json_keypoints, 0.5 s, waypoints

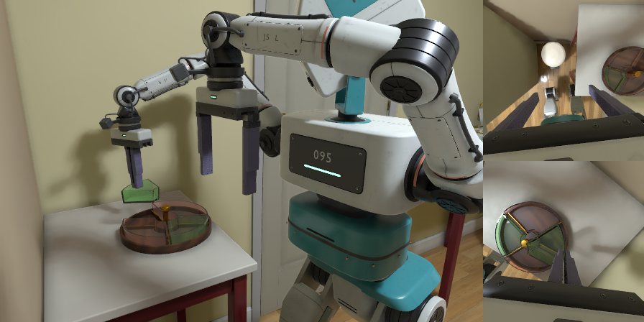R 378 -502 121, -2 5 -100, 30 -95 -5, 5. L 369 -48 261, 0 0 -100, 0 -100 0, 128. Base. Camera 724 454 471, -59 -76 -28, -79 61 0
{"right": {"points": [380.4, -507.2, 240.9, 374.5, -489.9, 121.7, 382.0, -513.3, 120.5]}, "left": {"points": [369.5, -48.5, 381.5, 369.5, -122.4, 261.4, 369.5, 25.6, 261.5]}, "base": [0.0, 0.0, 0.000]}

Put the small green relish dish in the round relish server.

{"right": {"points": [379.7, -507.0, 216.6, 374.7, -491.9, 97.2, 380.6, -510.9, 96.2]}, "left": {"points": [369.5, -48.3, 381.5, 369.4, -122.3, 261.4, 369.5, 25.7, 261.5]}}
